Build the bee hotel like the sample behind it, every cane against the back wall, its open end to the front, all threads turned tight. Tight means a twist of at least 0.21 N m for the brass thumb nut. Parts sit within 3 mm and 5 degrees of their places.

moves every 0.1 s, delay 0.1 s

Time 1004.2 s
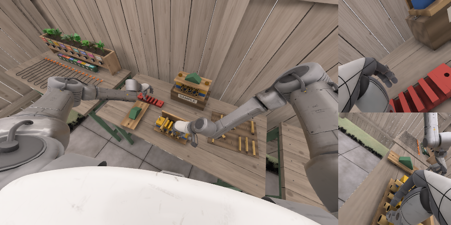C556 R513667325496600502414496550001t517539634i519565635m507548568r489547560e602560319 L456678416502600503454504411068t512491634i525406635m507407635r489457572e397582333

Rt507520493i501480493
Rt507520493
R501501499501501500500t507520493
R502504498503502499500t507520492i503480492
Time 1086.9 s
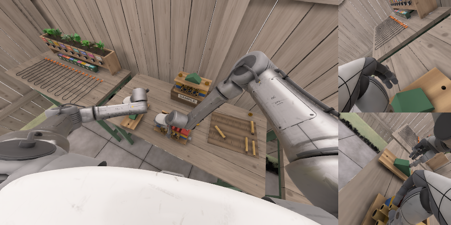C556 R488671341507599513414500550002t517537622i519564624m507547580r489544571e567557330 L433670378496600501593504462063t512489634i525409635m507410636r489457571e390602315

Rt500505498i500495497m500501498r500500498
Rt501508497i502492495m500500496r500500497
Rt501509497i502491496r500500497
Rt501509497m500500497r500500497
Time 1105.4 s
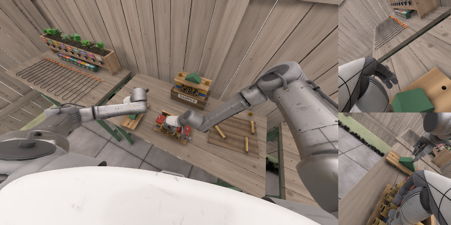C556 R502670334500600500412500547003t518538622i519565624m507549568r489547560e591562324 L433669378496600501593504462063t512489634i525409635m507410636r489457571e390602315

hold
Rm500500501r500500501
Rt500499500m500499506r500498505
Rt500499500
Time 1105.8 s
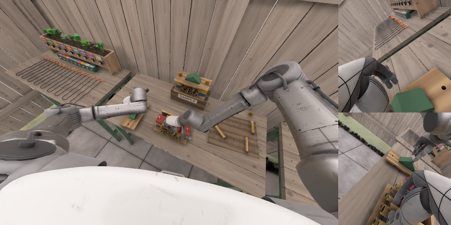C556 R502670334500600500412500547006t517536622i519567624m507549568r489547560e591562324 L433669378496600501593504462063t512489634i525409635m507410636r489457571e389602315

Rm500500506r500499506
Rm500500506r500499506
Rm500499506r500499506
hold
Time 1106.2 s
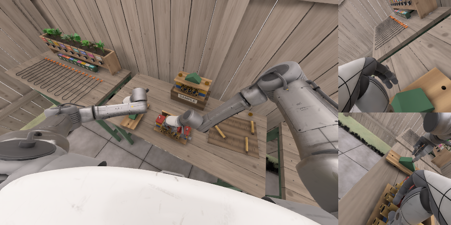C556 R502670334500600500412500547007t517535622i519568624m507548576r489544568e591562324 L433669378496600501593504462063t512489634i525409635m507410636r489457571e389602315

R500496499m500500502
R500486499m500500501
R503475497500501500500
R508465493500505500500
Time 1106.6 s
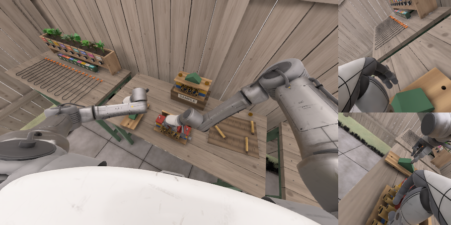C556 R501666334500600500412500547007t517535622i519568624m507547580r489544571e591560324 L433669378496600501593504462063t512489634i525409635m507410636r489457571e389602315

R520464491500511500500t500499500e518470496
R540476494500520500500e534481487
R556489499500527500500e544495479
R564497501500530500500e547502474
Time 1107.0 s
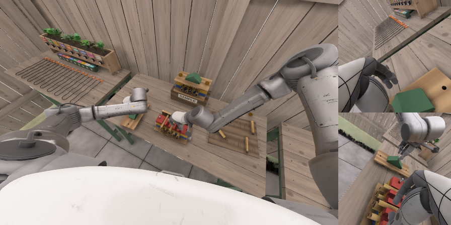C556 R513654332500600500423500564007t517534622i519568624m507547580r489544571e599550322 L433669378496600501593504462063t512489634i525409635m507410636r489457571e390602315

R564499501500530500500e549509468
R562500501500530500500e549514463
R560501501500531499500
R557502500500531499500
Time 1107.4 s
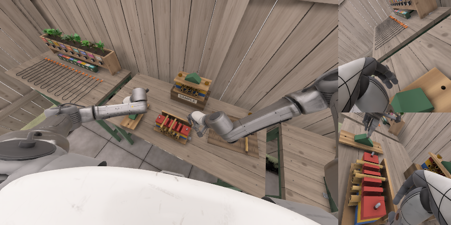C556 R538654333499600500457500590007t517534622i519568624m507547580r489544571e619552309 L432669378496600501592504462063t512489634i525409635m507410636r489457571e389602315

R554503499500530499500e525507473
R551504498500530499500e520505477
R547506497500530499500e517506480
R544507496500531499500e512508484
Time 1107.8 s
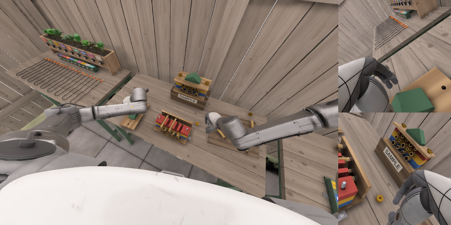C556 R560655333499600500499500600007t517534622i519568624m507547580r489544571e632555296 L432669378496600501593504462063t512489634i525409635m507410636r489457571e389602315

R543508495500531499500e511508485
R541508495501530499500e508509487
R540509495501530499500e507508489
R540509495500530499500
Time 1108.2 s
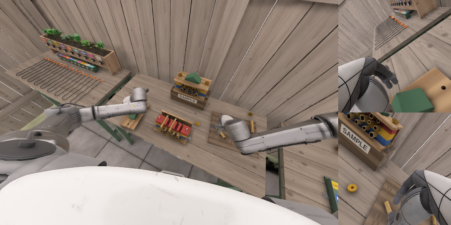C556 R577658332499600500541500591007t517534622i519568624m507547580r489544571e637558289 L432669378496600501592504462063t512489634i525409635m507410636r489457571e389602315

R540509495500531499500
R539509495500531499500e504507492
R539509494500530499500e503504494
R540509495500530499500e503503494
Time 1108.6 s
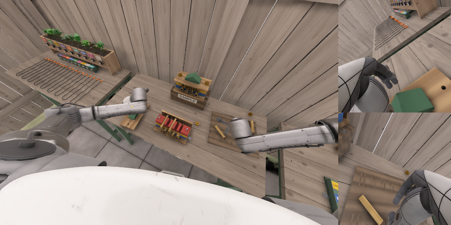C556 R593662330500600500576500565007t517534622i519568624m507547580r489544571e640561284 L432669378496600501592504462063t512489634i525409635m507410636r489457571e389602315

R539509495500530500500e504502493
R539508495500530500500
R539508495500530499500
R539507495500530499500
